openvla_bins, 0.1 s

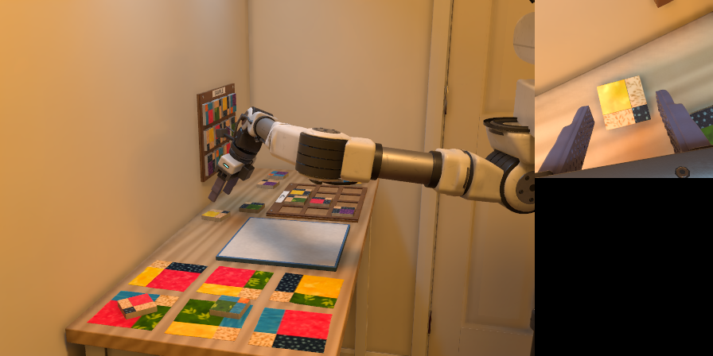R -122 38 1429, -44 77 46, 46 -24 85, 61. Base. Camera 1283, -1 -96 -26

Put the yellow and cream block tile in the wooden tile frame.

127 128 129 127 126 127 141 128 128 128
